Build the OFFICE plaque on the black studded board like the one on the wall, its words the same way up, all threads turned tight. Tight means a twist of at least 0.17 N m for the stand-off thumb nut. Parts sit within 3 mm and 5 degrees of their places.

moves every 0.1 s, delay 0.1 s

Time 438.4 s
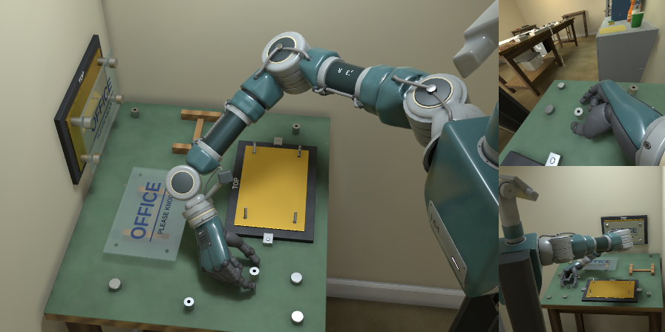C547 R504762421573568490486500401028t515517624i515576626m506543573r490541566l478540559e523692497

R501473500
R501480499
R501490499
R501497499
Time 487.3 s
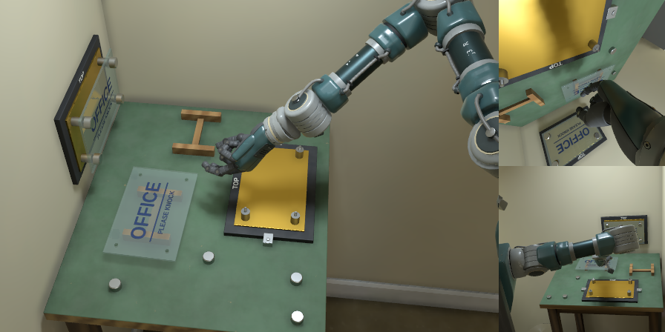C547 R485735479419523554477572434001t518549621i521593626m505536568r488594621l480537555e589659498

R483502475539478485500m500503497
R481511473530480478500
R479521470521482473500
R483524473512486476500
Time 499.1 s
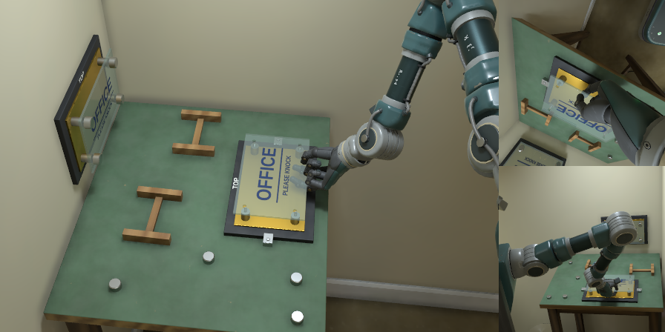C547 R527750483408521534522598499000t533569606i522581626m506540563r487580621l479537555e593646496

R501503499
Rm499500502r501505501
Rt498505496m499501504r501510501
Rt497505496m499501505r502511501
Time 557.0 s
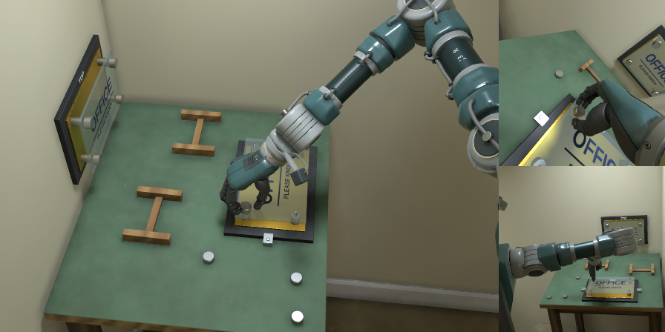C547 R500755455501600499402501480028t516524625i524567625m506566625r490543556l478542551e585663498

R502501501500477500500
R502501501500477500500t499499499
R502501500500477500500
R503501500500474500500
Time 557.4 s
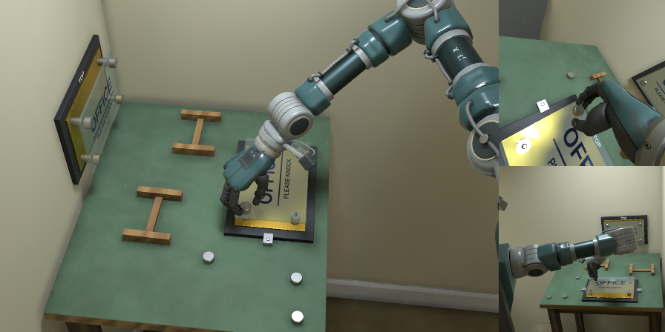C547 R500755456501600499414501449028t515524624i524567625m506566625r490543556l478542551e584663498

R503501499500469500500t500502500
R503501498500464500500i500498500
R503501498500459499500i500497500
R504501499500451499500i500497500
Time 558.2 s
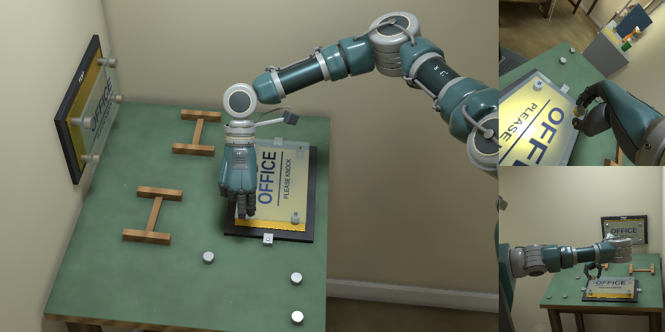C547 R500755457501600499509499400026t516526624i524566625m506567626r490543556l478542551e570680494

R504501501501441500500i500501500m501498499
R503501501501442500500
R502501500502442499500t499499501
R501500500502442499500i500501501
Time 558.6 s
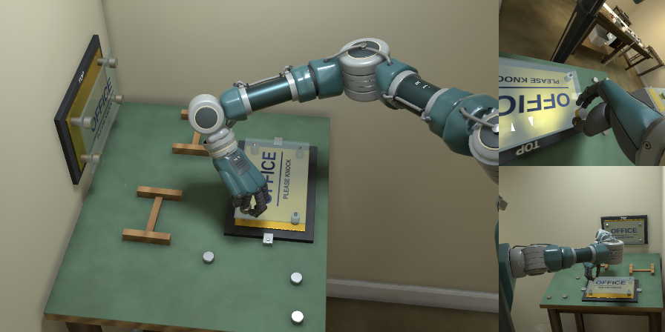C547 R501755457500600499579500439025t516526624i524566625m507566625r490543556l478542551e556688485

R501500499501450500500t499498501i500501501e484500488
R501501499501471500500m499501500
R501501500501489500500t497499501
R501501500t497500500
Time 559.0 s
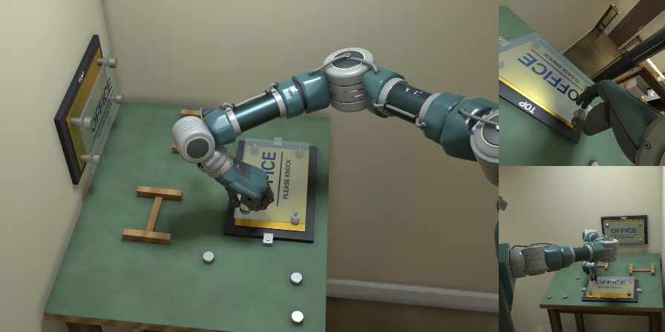C547 R501754457500600500600500499027t517524625i524567626m507565625r490543556l478542551e549689480

hold
R501501498t498502499i500494499m500497500r500497510l501497509
R499501494501501500500t499502499i500493499m500496500
R498501493501502500500
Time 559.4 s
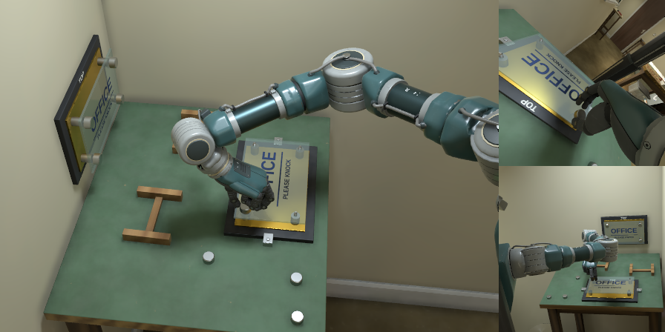C547 R501754458500600500600500501026t516525625i524566626m506565625r490542558l478541553e549689480

R499500494501503500500t498500500i500495500m500496500r500500503e496498497
R501500497500503500500i499500500m500501500e499495500
R501500498500504501500t499511497i498495498m500496498r500500499l500501499e500496501
R501500498501512501500t502525492i497490496m499490496r500500497l501500498e500499501
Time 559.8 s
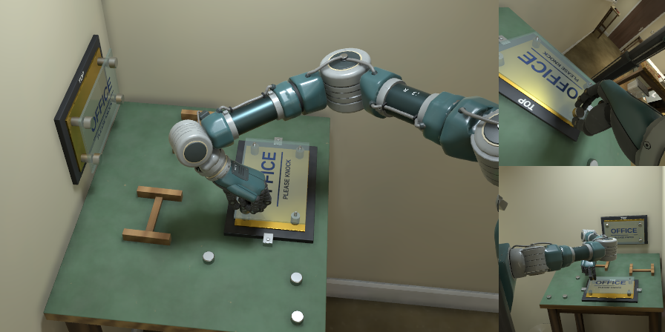C547 R500755456501600500600499498021t516526624i524560626m506562625r490540566l479539560e548688479

R501500499501530500500t504536485i497483493m499484493l501500497
R501500499500547500500t504533486r500500497l501501497
R501500498500555500500t504534486i497481493m500484493r500500497l501500497
R501500498500556500500t504533486l501500498
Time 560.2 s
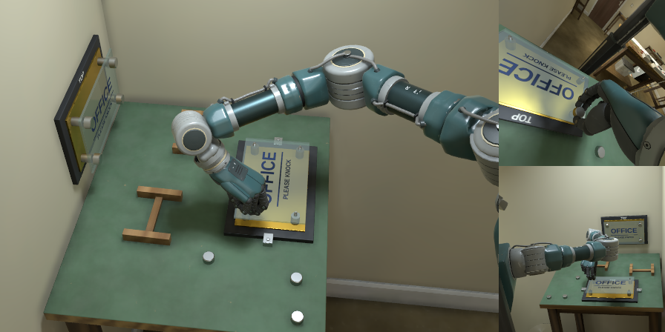C547 R500755456501600501592500462016t515530624i524560625m506561624r490540563l479539557e551688481

R501500499500556501500m499484492r500500497l500500498
R501500499500557501500
R500500499500557501500t507534485i496484493r500501497l500500498
R500500500500556500500
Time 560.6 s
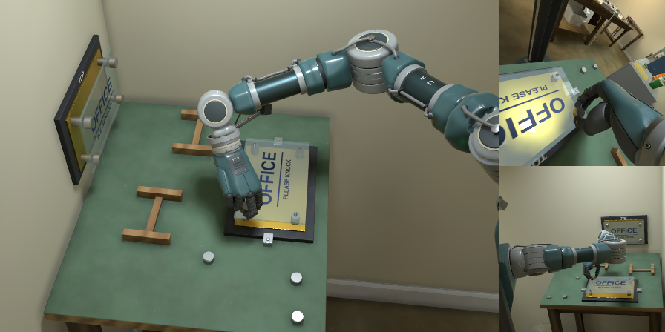C547 R500755456501600501538500407016t513529624i524558625m507561625r490540559l479539554e563684490

R501500501500556501500r500501498l500501498
R501500502500554501500
R502500502500548501500
R502501502500542500500i497482493r500501499l500501499
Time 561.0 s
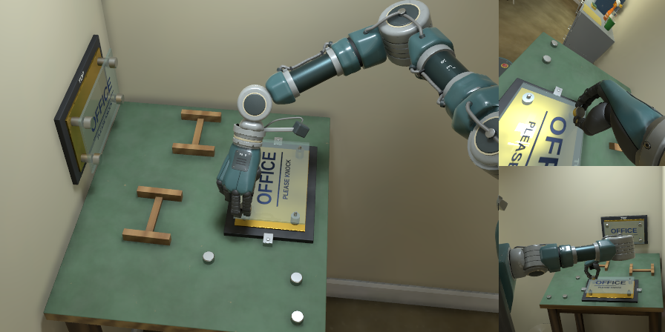C547 R500755455502600500462501408016t515530624i523560625m506561625r490541557l478540552e578672497

R502501502500536500500
R502501502501530500500
R503501502501525500500
R503501502501523500500t507533486m499483491r499501499l500501500
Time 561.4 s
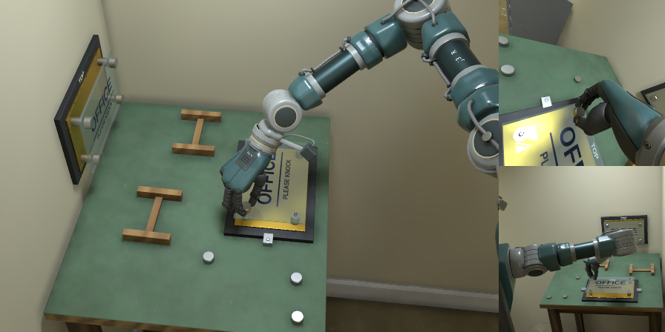C547 R500755455502600498421500439016t515530624i523560625m506562625r490542556l478541551e583665498

R503501502501523500500e504498501
R503501502502524499500
R503501502502526499500
R502501502502527500500
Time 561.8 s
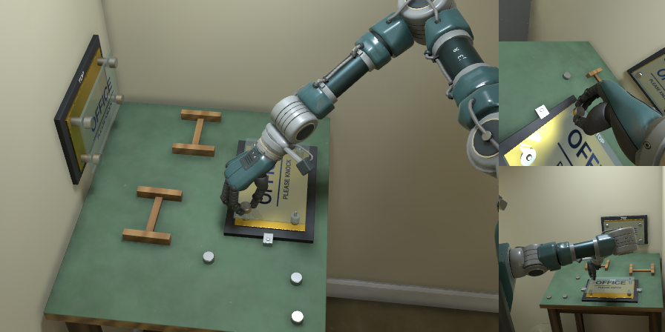C547 R500755455501600497405500468016t516531624i524561626m506562625r489543556l478542551e585663498

R502500502502527500500
R501500502503530500500
R501500502502535500500
R501500502502540500500
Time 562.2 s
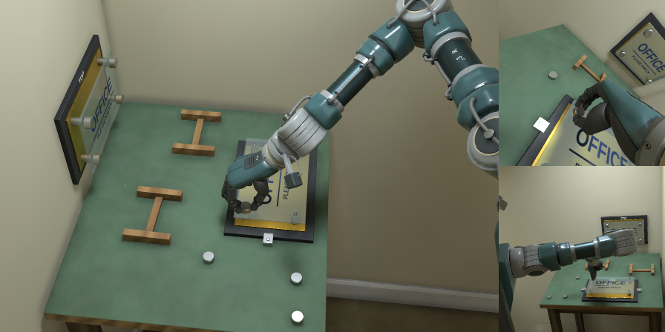C547 R500755455500600497400501506016t516531624i524561626m506562625r489543556l478542551e584665498

R501500502502542499500
R502500502502543499500
R502500501501542499500t506532486i497480492
R502500501501534499500
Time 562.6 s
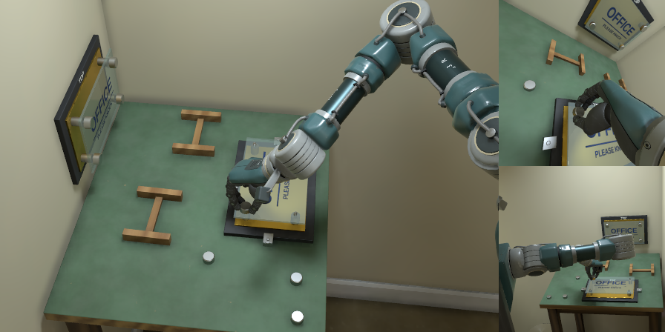C547 R500755456499600498419500558016t516530624i524561626m506561625r489543556l478542551e576674496

R502499501501519499500
hold
Rt509533485i493482491
hold
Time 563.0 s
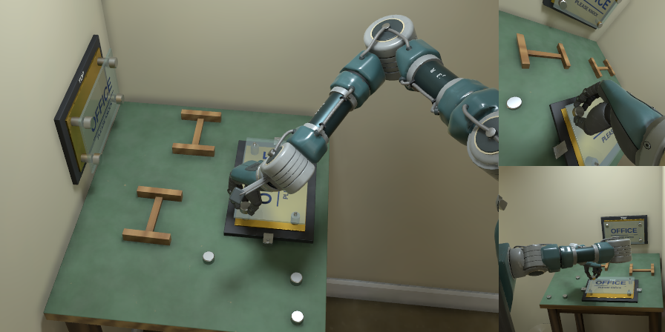C547 R500755456499600499441500580015t514530624i527559625m506561624r489543556l478542551e571680494

hold
hold
hold
hold
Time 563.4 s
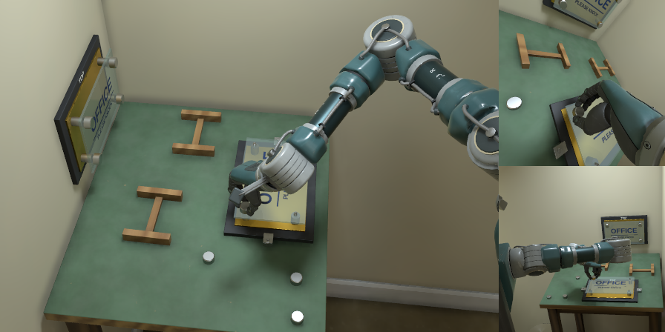C547 R500755456499600499441500580016t516530624i524561625m506560624r489543556l478542551e570680494

hold
Rm500485493
hold
hold
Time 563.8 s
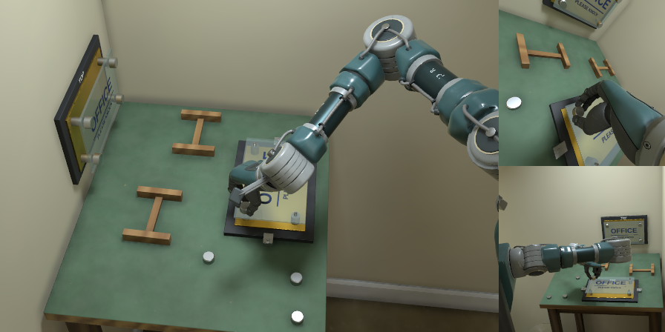C547 R500755456500600499441500580016t517530624i524561625m506560624r489543556l478542551e570680494

hold
hold
hold
hold
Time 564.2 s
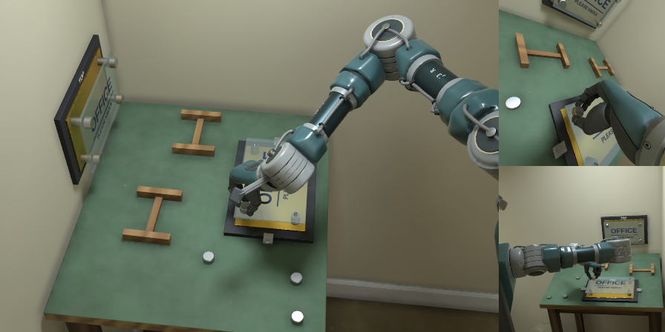C547 R500755456500600499441500581016t518530624i524561625m507560624r489543556l478542551e570680494

hold
R501500499500498500500t503522492i497486495m499490496
R501500498500493500500t501505499i499497499m500498499
R500500498500477500500t500499500i500501500m500501500
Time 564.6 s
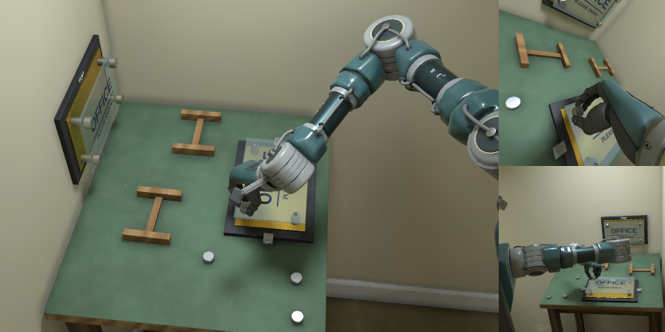C547 R500755456500600499440500580016t518529624i524561625m506560624r489543556l478542551e571680494

R501500498500460500500t500499500i500502500m501502500
R501501498500450500500t499499500i500502500m500502500
R502501498500448500500t499498500i500502500m500502500
R501501498499452500500t499496500i500503500m500504500
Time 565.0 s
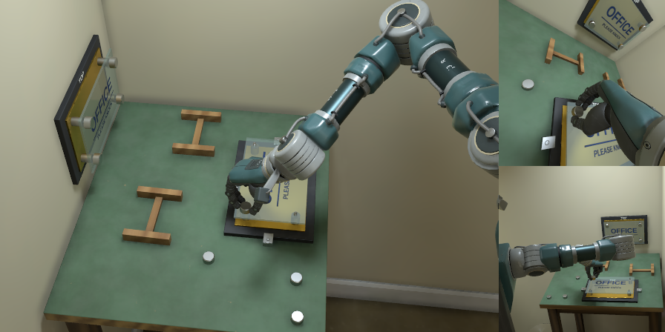C547 R500755456500600500411500545021t519527624i524564625m507562625r489543556l478542551e579672497

R502501498499457500500i500503500
R501501497499463500500
R501501498500469500500t500500499i501502500
R500500499500474500500m500499500
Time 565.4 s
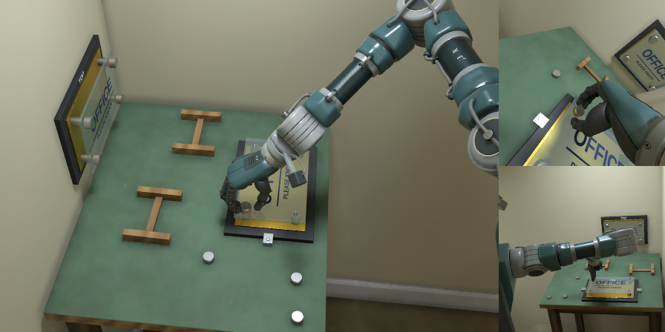C547 R500755456501600499401501486028t518524624i523567625m507566625r489543556l478542551e584664498

R501500499500476500500t497503500i501500500m499500500r501497510l501497508
R500500499500477501500t497508499i499497499m499498499r501498509l501497507
R500500498500484501500t498514497i499493498m499495498r500499505l501499504
Rt500516496i499492498m500493498r500500497l501501498
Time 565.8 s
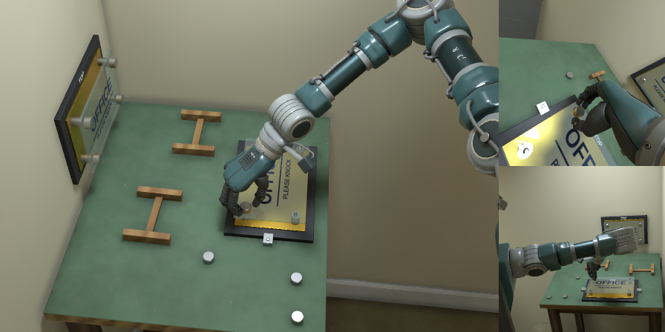C547 R500755456502600499412501453024t516527624i524567625m506566625r490540563l478539557e584663498

R501499498500498500500t500511497i499495499m500496499r500500497
Rt500501500i500499501m500500501r500500497l501501498
Rt500499501i500500501m500501501r500500497l500500498
Rt500498500i500501500r500501498
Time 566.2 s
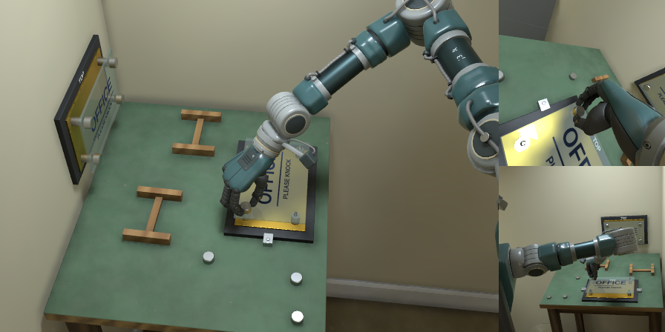C547 R500755456501600499415501447019t516530623i523564625m506563624r490541561l479540555e584664498

R501500498i500501500m501501500r500501500l500499500
R501500498500501500500t500510497i499496499m500496498r500501502l500500501
R501500498500502500500t502522493i499490497m500490496r500500501
R501500499500503501500t503532487i498484495m499485494r499501499l500501499
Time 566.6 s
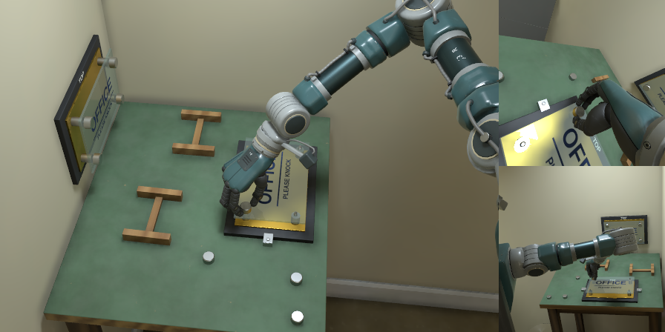C547 R500755456501600499415501448021t516529623i523565625m506564625r490541560l479540554e584664498

R501499498500504501500r499501497l500501498
R500499498500504500500t503532486i498484494m499485493
R500499498500504500500r500501498l500501498
R500500499500509500500t505532486r500501498
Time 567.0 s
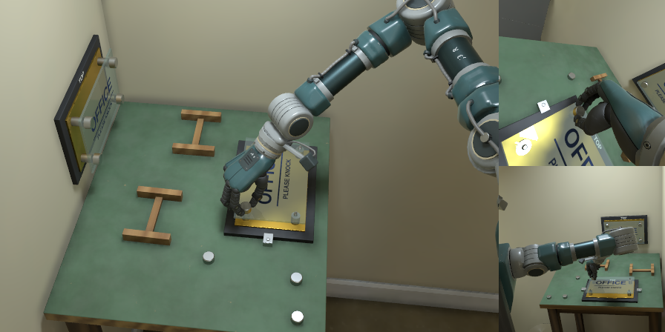C547 R500755456501600499412500452016t515531623i524562625m505562624r490542558l478541553e584663498

R500500499500516500500i497485495
R500499499501521500500
R500500499501524500500
R501500499500529500500
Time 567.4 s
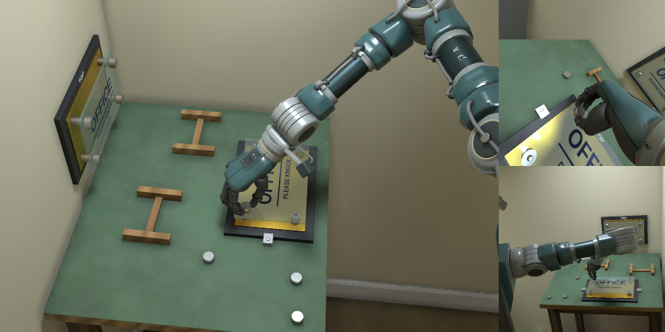C547 R500755455501600499405501469015t512531623i524562625m505562624r490543556l478542551e584663498

R501500499500534500500t510532486
R500500500500538501500
R500499501500541501500
R500499501500542500500t515531486m500483492
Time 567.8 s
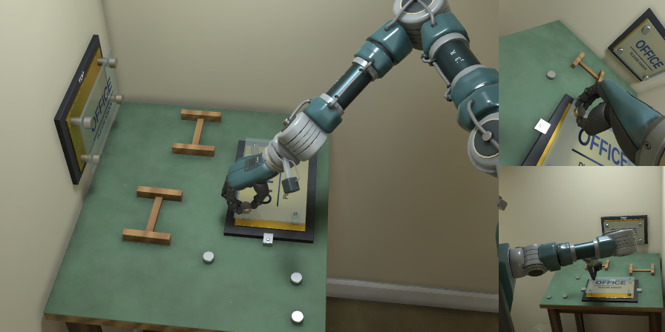C547 R500755455501600499401501513014t508532622i524560624m505563624r490543556l478542551e582666498

R500499499500542500500t516531486i496485493m501485493
R501500498501542500500
R501499496500538500500t518530486i496483493m501491496
R499499495500524500500i497481492m499495498
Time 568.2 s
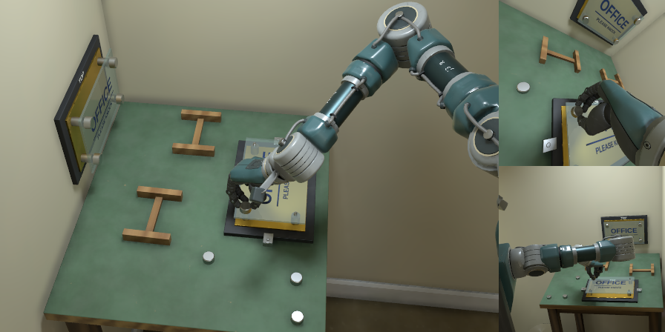C547 R500755457500600500425500566008t508535622i524562625m506555621r490543556l478542551e575677496

hold
Rt518527487i497480492m500498500
Rt519530486i496476491m500496500
Rt514522492i497482494m500498500
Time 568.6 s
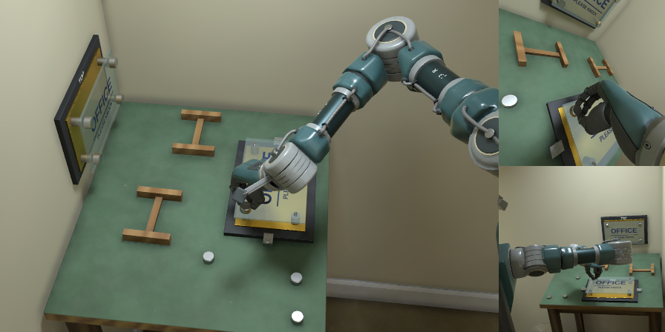C547 R501755457500600501440499580005t509537621i524562625m505551620r490543556l478542551e571681494

R496499494t504506498i498495498m500500499
Rt499499499i495501499m500502499
Rt500499499i498502499m500503499
Rt502498500i499502500m500503501
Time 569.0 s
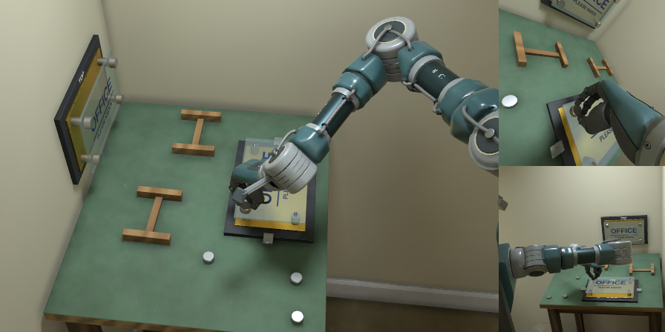C547 R501755457500600501441499580006t507536621i526563625m506551620r490543556l478542551e571682494

Rt502498500i499502500m500504501
Rt504493501i499506500m500511503r500499502l500499501
Rt506484502i499513500m500522504r500498503l500498504
Rt507479503i500516501m501531505r500497504l501498505
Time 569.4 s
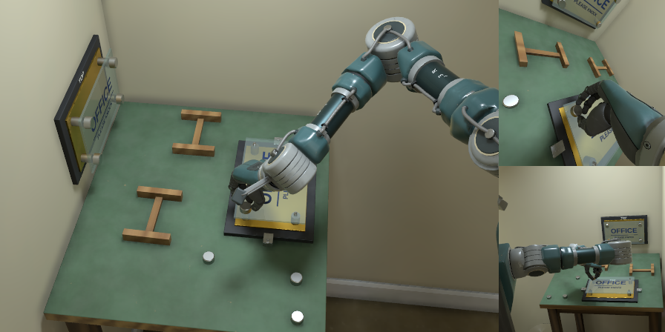C547 R501755457500600501440499580013t508532621i524567625m505554620r490543557l478542552e571682494

Rt504485502i500511501m502532503r500499506l501499503
R501500499499500499500t502493501i500503500m501511501l501500502
Rm500498501r500500504l500500502
R502499500500500500500
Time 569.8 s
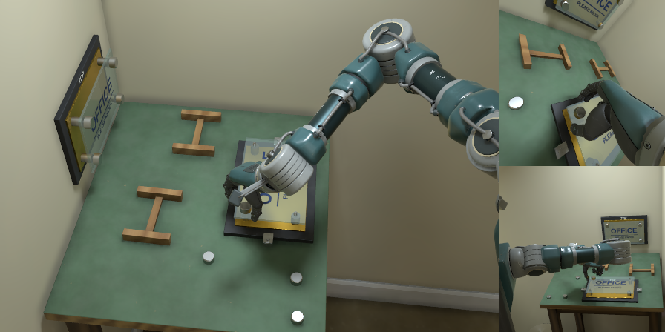C547 R499755455500600500440500580056t514513624i524581626m507587625r490541563l478540556e570682493

Rm500496500r500500502l500500502
R503497498
R508488495500498500500r500500501
R515480491501492501500l501500501
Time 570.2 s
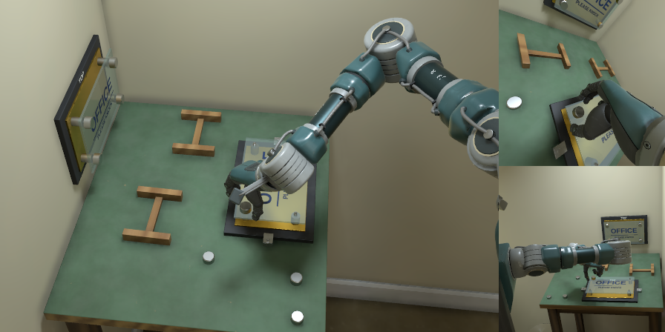C547 R500754456500600499440500580052t515513624i524580625m506581625r490541565l478540558e571682493

R520483480501476501500
R522491471500460500500l501499501
R521498469500452499500
R519499472500451500500
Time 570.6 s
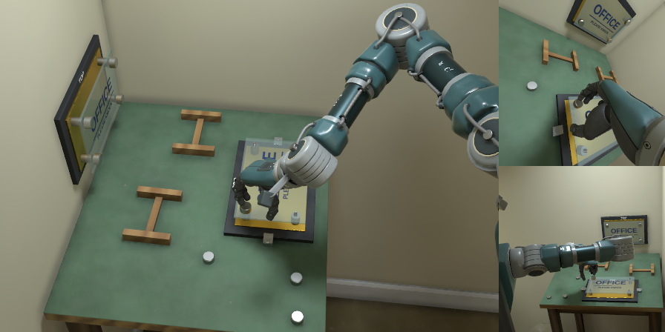C547 R506749449499600500419499558052t515513624i524580625m506580625r490540566l479539559e577674496

R517500473500451500500
R516500475499451500500
R516500476499452499500
R516499478499454499500
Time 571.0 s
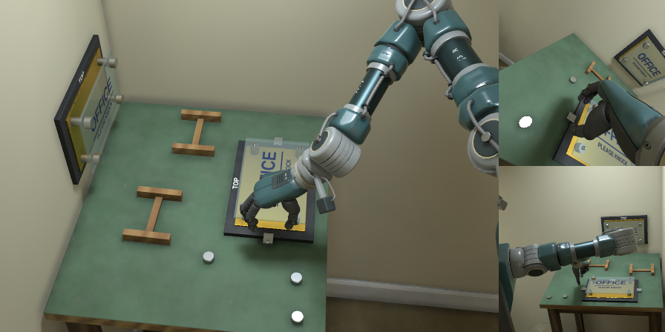C547 R513749438500600500400500493052t515513624i524580625m506580625r490540566l479539560e584663498

R513499479500459500500
R510499482499465501500
R510500483499469500500
R511501481500469500500
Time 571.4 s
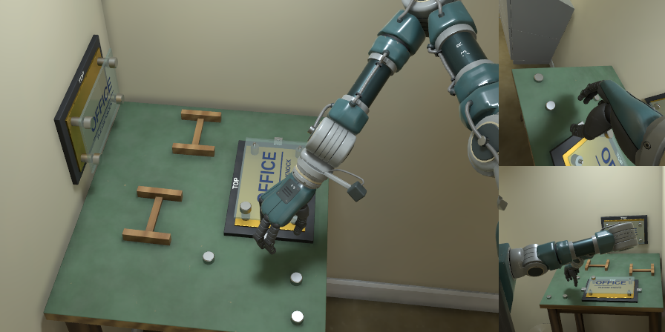C547 R519749429501600500420501440052t515513624i524580625m506580625r490540566l479539560e585658498

R514502478500468500500
R515504477500468500500
R512510482500474500500
R509515487499482500500
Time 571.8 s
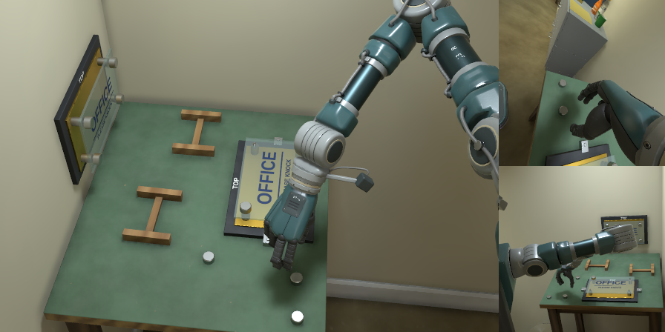C547 R524749422501600500453501412052t515513624i524580625m506580625r490540566l479539560e581663497

R505513493500491500500
hold
hold
hold
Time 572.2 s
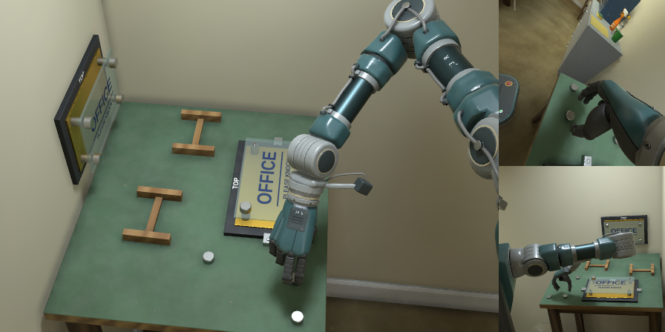C547 R526754418501600500469500405052t515513624i524580625m506580625r490540566l479539560e579670497

hold
hold
hold
R500499499
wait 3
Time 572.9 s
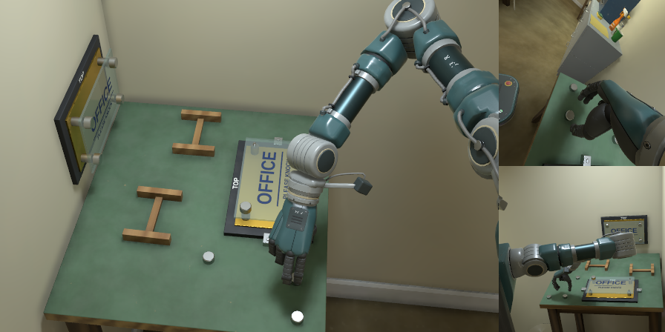C547 R525754419501600500469500405052t515513624i524580625m506580625r490540566l479539560e579670497

R502507499t500505500i500495500m500495500
R502515499499500500500
R502519499t500505500i500495500
R501518499t500504500i500495500m500495500
R502517499t500504500i500495500
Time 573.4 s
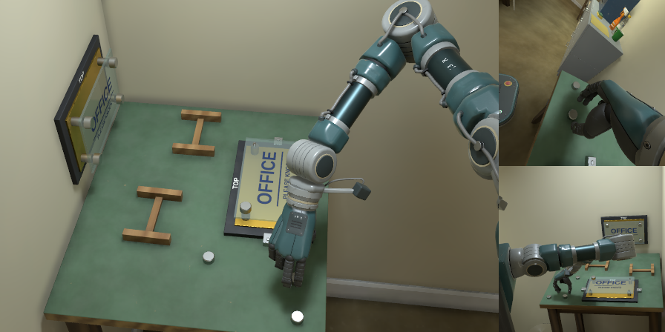C547 R526759419501600499469499405043t515517624i524575625m506576625r490540566l479539560e579673497

R502514499t500504500i500495500m500495500
R501509499t500504500i500495500m500496500
R500505499t500504500i500496500m500496500
R501503499t500505500i500496500m500496500
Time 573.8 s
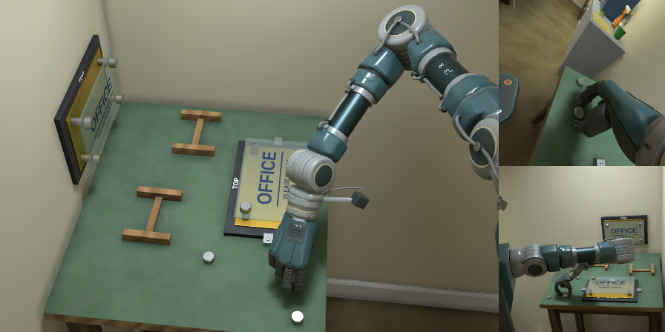C547 R526764419501600499469499405033t515522624i524569625m506570625r490540566l479539560e578677496

Rt500505500i500496500m500496500
Rt500505500i500496500m500496500
Rt500506500i500495500m500496500
R501500498t500506499i500495500m500496500
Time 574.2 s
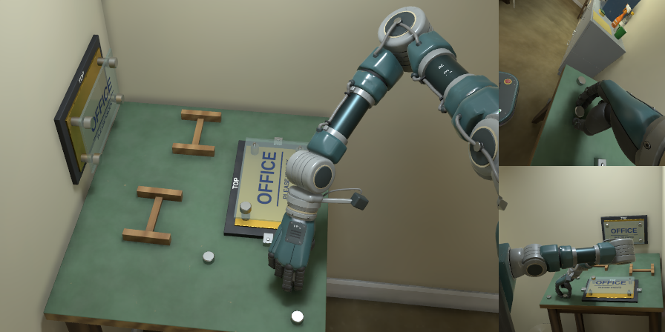C547 R526765419501600499469499405024t515526625i524564625m506565625r490540566l479539560e578677496

Rt500507499i500495500m500495500
R501498499t500503499i499499500m500501500
R501486502500499500500t501507498i499498499m500499499l500500499
R501471507500497500500t502512497i499495498m500496498r500500497l500500498
